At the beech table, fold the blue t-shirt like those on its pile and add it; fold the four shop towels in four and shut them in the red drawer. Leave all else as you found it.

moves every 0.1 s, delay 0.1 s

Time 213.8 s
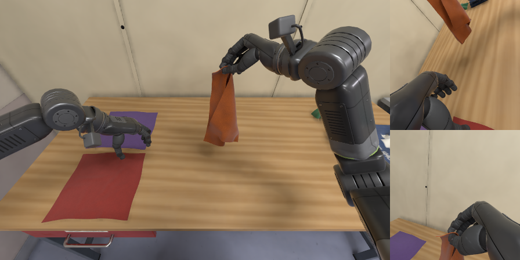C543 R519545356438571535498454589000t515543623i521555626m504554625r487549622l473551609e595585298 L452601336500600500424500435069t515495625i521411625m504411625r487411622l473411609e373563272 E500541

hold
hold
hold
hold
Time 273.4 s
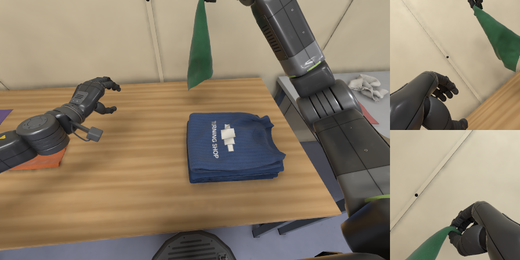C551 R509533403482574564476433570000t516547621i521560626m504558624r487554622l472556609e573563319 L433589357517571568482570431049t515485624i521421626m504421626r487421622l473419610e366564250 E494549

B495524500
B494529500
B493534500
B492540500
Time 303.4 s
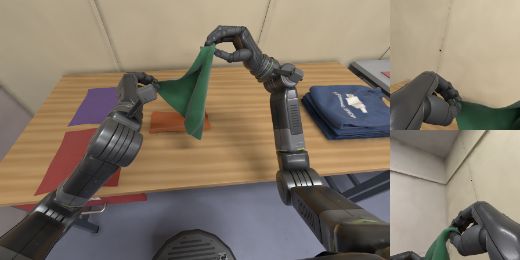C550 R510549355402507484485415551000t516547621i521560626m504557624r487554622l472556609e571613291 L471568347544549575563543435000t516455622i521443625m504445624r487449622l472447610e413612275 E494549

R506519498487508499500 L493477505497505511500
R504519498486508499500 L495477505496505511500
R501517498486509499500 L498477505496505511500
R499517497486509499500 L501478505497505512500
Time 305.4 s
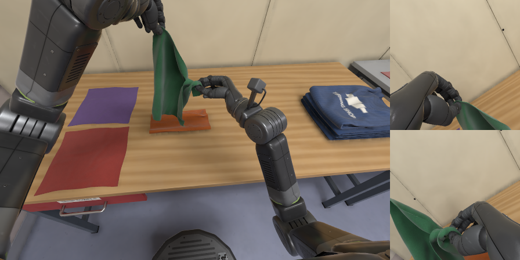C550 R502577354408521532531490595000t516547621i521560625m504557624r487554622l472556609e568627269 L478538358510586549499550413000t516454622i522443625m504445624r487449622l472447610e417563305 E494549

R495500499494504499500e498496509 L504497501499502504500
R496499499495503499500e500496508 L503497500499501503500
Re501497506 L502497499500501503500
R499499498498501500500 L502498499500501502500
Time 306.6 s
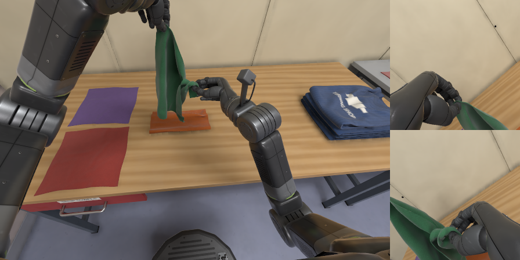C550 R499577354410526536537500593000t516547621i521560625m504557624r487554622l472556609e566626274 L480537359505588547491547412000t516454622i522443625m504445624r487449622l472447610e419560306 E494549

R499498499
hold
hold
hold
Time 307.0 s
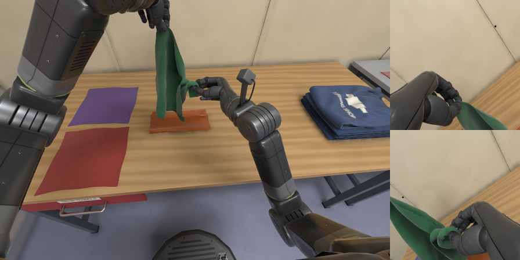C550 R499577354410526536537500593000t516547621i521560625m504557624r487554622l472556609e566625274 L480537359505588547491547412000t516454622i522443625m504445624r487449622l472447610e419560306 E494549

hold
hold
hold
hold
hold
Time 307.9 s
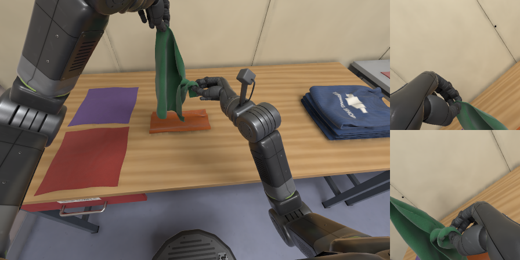C550 R499577354410526536537500593000t516547621i521560625m504557624r487554622l472556609e566625274 L480537359505588547491547412000t516454622i522443625m504445624r487449622l472447610e419560306 E494549

R499499499t501510496i499489496m500497499
Rt501507498i499490497
Rt501505498i499491497m500498499
Rt501501500i499493498m501499500r500501500l500502500
Rt500493502i499497499m501501500r500504500l500504500
R501499499t499484503i500504500m500506501r500509500l500508500
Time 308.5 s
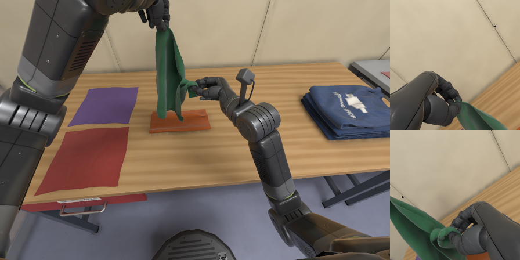C550 R499577354410526536537500593000t516546621i521560626m504558625r487555622l472557609e566626274 L480537359505588547491547412000t516454622i522443625m504445624r487449622l472447610e419560306 E494549

R501500499t500488503i500501500m500502501r500505500l501505500
R502501499t500486501i500507500m500507500r500508500l500508500
R504502498t500496500i500501500m500501500r500502500l500502500
R510504497t500493500i500507500m500506500r500507500l500507500
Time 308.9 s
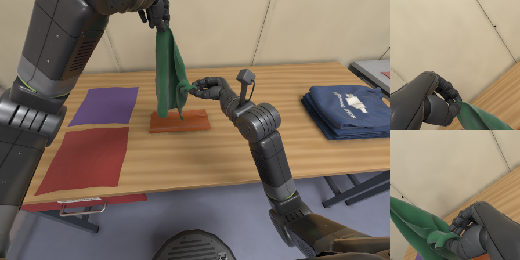C550 R499578354410526536537500593015t515532625i521562625m504562626r487562622l472564609e566626274 L480537359505588547491547412000t516454622i522443625m504445624r487449622l472447610e419560306 E494549

R516507496t500499500i500502500m500502500r500502500l500502500
R520510496t500493500i500507500m500507500r500507500l500507500
R520512495t500498500i500501500m500502500r500501500l500501500
R518515495t500493500i500506500m500506500r500506500l500506500
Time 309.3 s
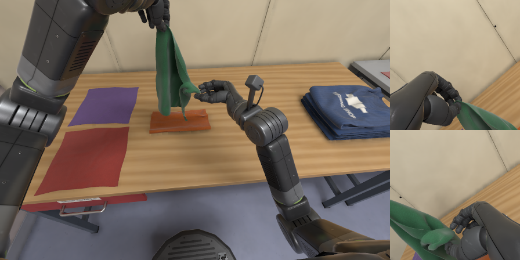C550 R505581353410526536537500593025t515527624i521567625m504567625r487568622l472570609e571626269 L480537359505588547491547412000t516454622i522443625m504445624r487449622l472447610e419560306 E494549

R514516495t500498500i500502500m500502500r500502500l500502500e519501481
R512517496t500493500i500507500m500507500r500507500l500507500
R510519496t500494500i500506500m500506500r500506500l500506500
R508518496t500495500
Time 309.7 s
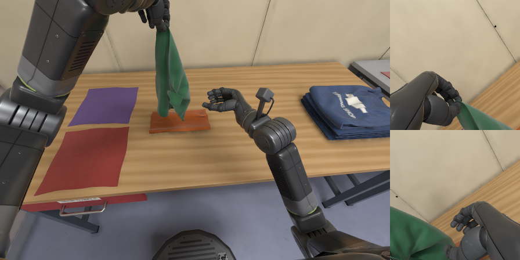C550 R511586352410526536537500593034t515522624i521571625m504572625r487572622l472574609e579627262 L480537359505588547491547412000t516454622i522443625m504445624r487449622l472447610e419560306 E494549

R506515496t500499500i500501500m500501500r500501500l501501500
R504510497t500499500i500501500m500501500r500501500l501501500
R502506498
Rl500501500
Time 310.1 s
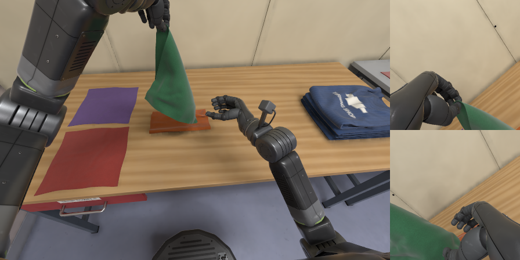C550 R514594351410526536537500593044t515517624i521576625m504577625r487577622l473579609e582628255 L480537359505588547491547412000t516454622i522443625m504445624r487449622l472447610e419560306 E494549

hold
hold
hold
hold
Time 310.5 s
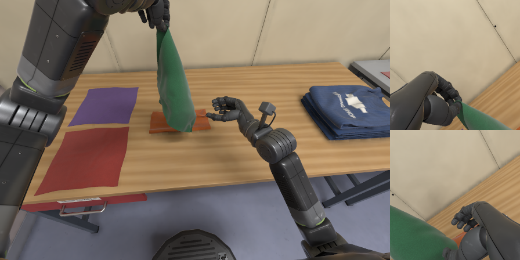C550 R514595351410526536537500593046t515517624i521577625m504578625r487578622l473580609e582628255 L480537359505588547491547412000t516454622i522443625m504445624r487449622l472447610e419560306 E494549

hold
hold
hold
hold
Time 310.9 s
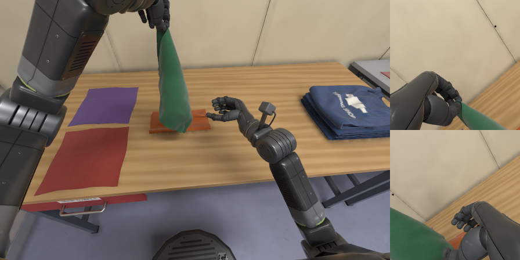C550 R514595351410526536537500593046t515517624i521577625m504578625r487578622l473580609e582628255 L480537359505588547491547412000t516454622i522443625m504445624r487449622l472447610e419560306 E494549

hold
hold
hold
hold
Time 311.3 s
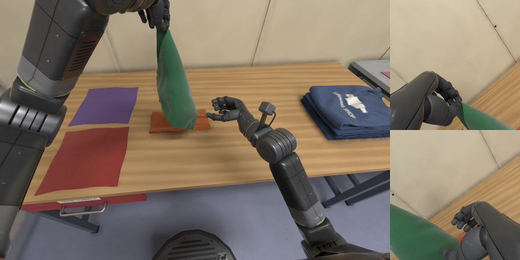C550 R514595351410526536537500593046t515517624i521577625m504578625r487578622l473580609e582628255 L480537359505588547491547412000t516454622i522443625m504445624r487449622l472447610e419560306 E494549

hold
hold
hold
hold
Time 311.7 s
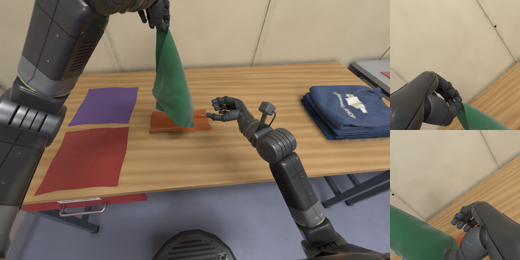C550 R514595351410526536537500593046t515517624i521577625m504578625r487578622l473580609e582628255 L480537359505588547491547412000t516454622i522443625m504445624r487449622l472447610e419560306 E494549

hold
hold
hold
hold
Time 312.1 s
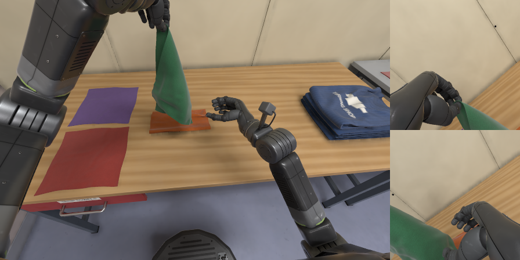C550 R514595351410526536537500593046t515517624i521577625m504578625r487578622l473580609e582628255 L480537359505588547491547412000t516454622i522443625m504445624r487449622l472447610e419560306 E494549

hold
hold
hold
hold
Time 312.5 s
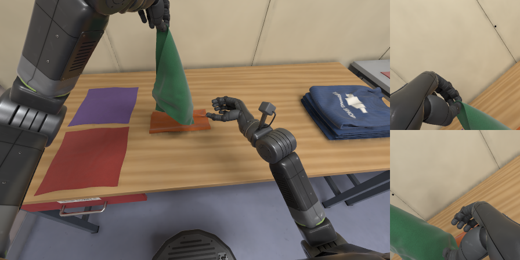C550 R514595351410526536537500593046t515517624i521577625m504578625r487578622l473580609e582628255 L480537359505588547491547412000t516454622i522443625m504445624r487449622l472447610e419560306 E494549

hold
hold
hold
hold
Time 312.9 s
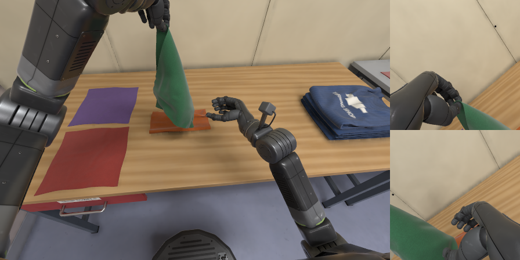C550 R514595351410526536537500593046t515517624i521577625m504578625r487578622l473580609e582628255 L480537359505588547491547412000t516454622i522443625m504445624r487449622l472447610e419560306 E494549

hold
hold
hold
hold
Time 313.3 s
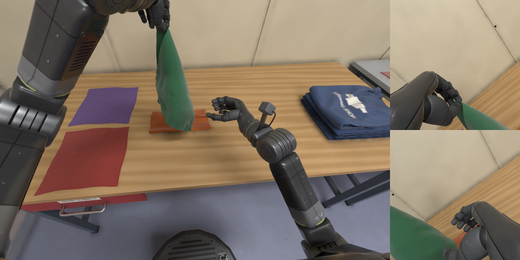C550 R514595351410526536537500593046t515517624i521577625m504578625r487578622l473580609e582628255 L480537359505588547491547412000t516454622i522443625m504445624r487449622l472447610e419560306 E494549

hold
hold
hold
hold
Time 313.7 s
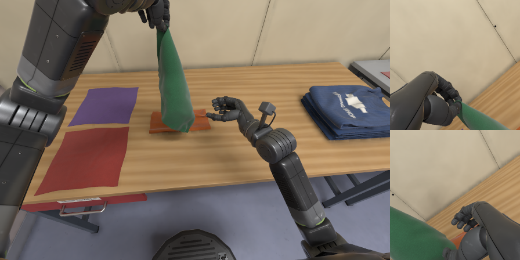C550 R514595351410526536537500593046t515517624i521577625m504578625r487578622l473580609e582628255 L480537359505588547491547412000t516454622i522443625m504445624r487449622l472447610e419560306 E494549

hold
L499499498501501500500
L499499498501503499500
L499499498501505498500
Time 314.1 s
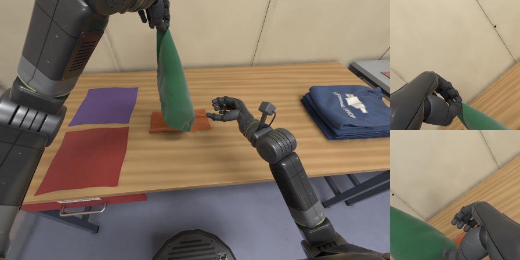C550 R514595351410526536537500593046t515517624i521577625m504578625r487578622l473580609e582628255 L480537359505588547491548413000t516454622i522443625m504445624r487449622l472447610e419560306 E494549

L499499497501507497500
L498499496502508497500
L497499496503509496500
L497499496503511495500
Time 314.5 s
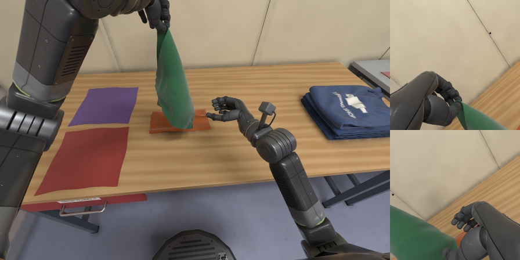C550 R514595351410526536537500593046t515517624i521577625m504578625r487578622l473580609e582628255 L480537359512587548485550415000t516454622i522443625m504445624r487449622l472447610e416563304 E494549

L497499496503513495500
L496499496503514495500
L496500496503516494500
L496500495504517493500
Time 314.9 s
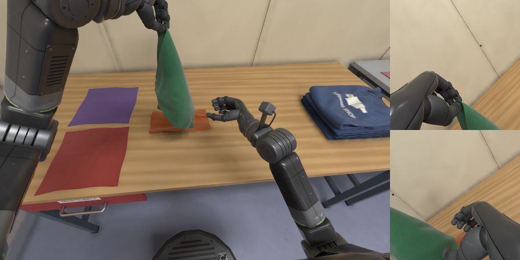C550 R514595351410526536537500593046t515517624i521577625m504578625r487578622l473580609e582628255 L480537357525584549474554420000t516454621i522443625m504445624r487449622l472447610e411569301 E494549

L496500495504517493500
L497499495504517493500
L497499496504517493500
L497499496504517493500
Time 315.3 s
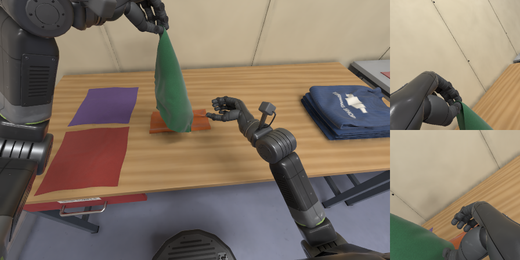C550 R514595351410526536537500593046t515517624i521577625m504578625r487578622l473580609e583628255 L479537356544578545462561431000t516454621i522443625m504445624r487449622l472447610e407577297 E494549

L497500496503517494500
L497500496503517494500
L497500497504517493500
L497500497504517493500
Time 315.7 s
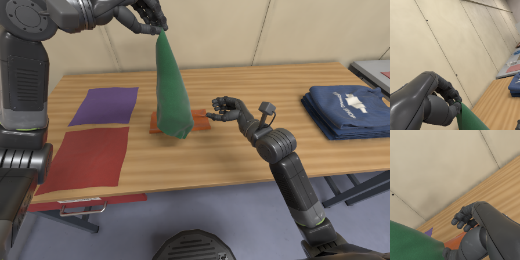C550 R514595351410526536537500593046t515517624i521577625m504578625r487578622l473580609e583628255 L479537354560571536452568445000t515454621i522443625m504445624r487449622l472447610e405583294 E494549

L497500497504517493500
L498499496504517493500
L498499496504516493500
L498499497504517494500
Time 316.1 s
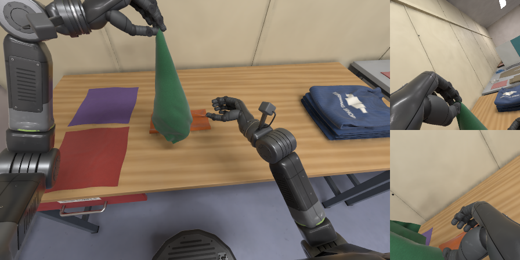C550 R514595351410526536537500593046t515517624i521577625m504578625r487578622l473580609e583628255 L478537352574563524448576461000t515454621i522443625m504445624r487449622l472447610e408587293 E494549

L498500497504517494500
L499500497504517494500
L499500496504517493500
L498499496504517493500
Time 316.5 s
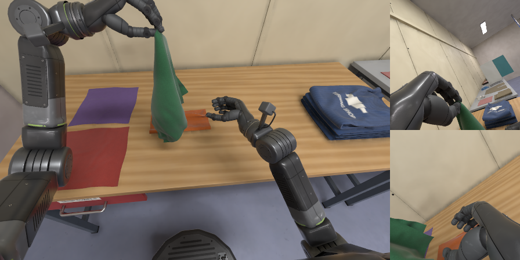C550 R514595351410526536537500593046t515517624i521577625m504578625r487578622l473580609e582628255 L477537351583555509448582477000t515454621i522443625m504445624r487449622l472447610e413588295 E494549

L498499496503517494500
L499499497503517494500
L499499497504516494500e508489508
L499499497504515494500e503487507
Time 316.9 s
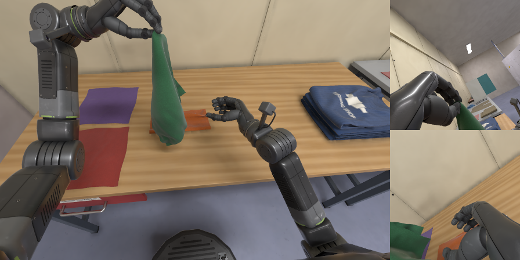C550 R514595351410526536537500593046t515517624i521577625m504578625r487578622l473580609e582628255 L477536349588547491453588494000t515454621i522443625m504445624r487449622l472447610e420586298 E494549

R500499499 L499500497503514495500
L499499497502512496500
L500499497502510497500
L500499497502509497500
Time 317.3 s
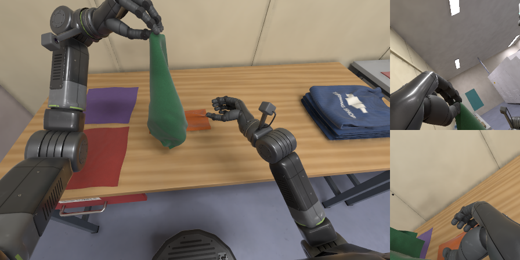C550 R514595351410526536537500593046t515517624i521577625m504578625r487578622l473580609e583628255 L477536348588541476460591506000t515454621i522443625m504445624r487449622l472447610e423582301 E494549

L500499498502508497500
L500499498502506498500
L499499498501504499500
Le497496501
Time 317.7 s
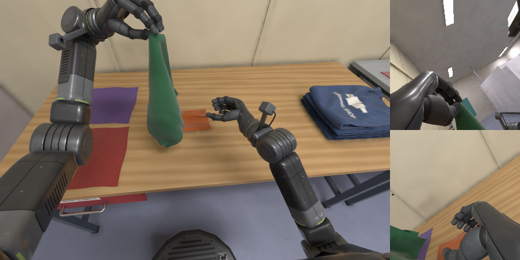C550 R514595351410526536537500593046t515517624i521577625m504578625r487578622l473580609e582628255 L476536347586538467464592513000t515454621i522443625m504445624r487449622l472447610e426578304 E494549

hold
hold
hold
L500499499
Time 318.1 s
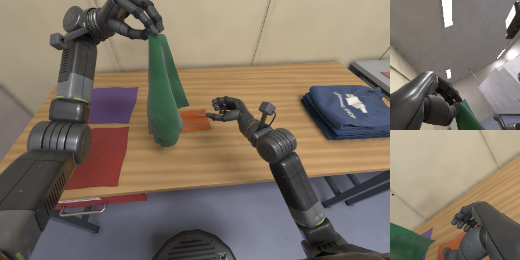C550 R514595351410526536537500593046t515517624i521577625m504578625r487578622l473580609e582628255 L476536347586538466465593514000t515454621i522443625m504445624r487449622l472447610e425577304 E494549

hold
hold
hold
hold
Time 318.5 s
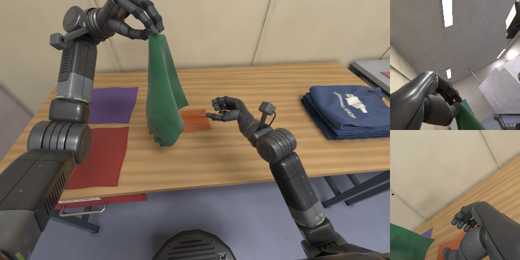C550 R514595351410526536537500593046t515517624i521577625m504578625r487578622l473580609e582628255 L476536347586538466465593514000t515454621i522443625m504445624r487449622l472447610e425577304 E494549

hold
hold
hold
hold
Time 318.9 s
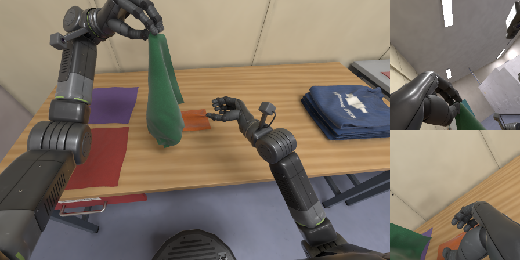C550 R514595351410526536537500593046t515517624i521577625m504578625r487578622l473580609e582628255 L476536347586538466465593514000t515454621i522443625m504445624r487449622l472447610e425577304 E494549

hold
hold
hold
hold
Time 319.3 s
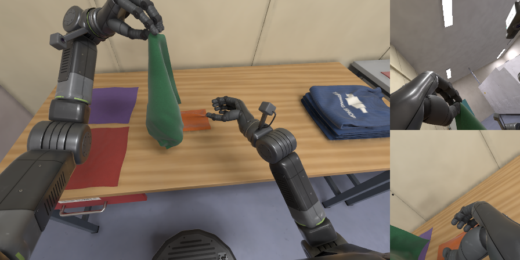C550 R514595351410526536537500593046t515517624i521577625m504578625r487578622l473580609e582628255 L476536347586538466465593514000t515454621i522443625m504445624r487449622l472447610e425577304 E494549

hold
hold
hold
hold
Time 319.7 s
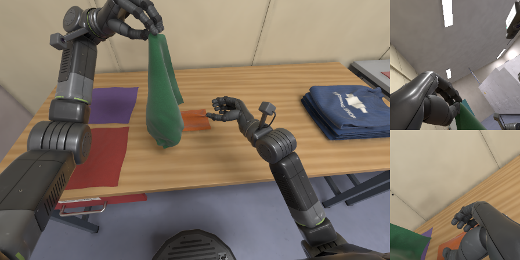C550 R514595351410526536537500593046t515517624i521577625m504578625r487578622l473580609e582628255 L476536347586538466465593514000t515454621i522443625m504445624r487449622l472447610e425577304 E494549

hold
hold
hold
hold
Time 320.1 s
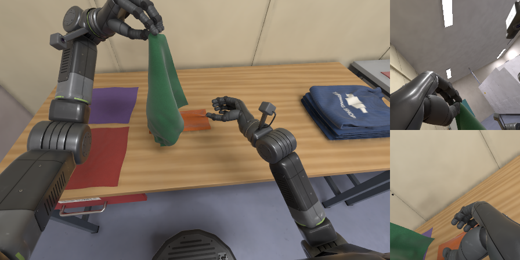C550 R514595351410526536537500593046t515517624i521577625m504578625r487578622l473580609e582628255 L476536347586538466465593514000t515454621i522443625m504445624r487449622l472447610e425577304 E494549

hold
hold
hold
hold
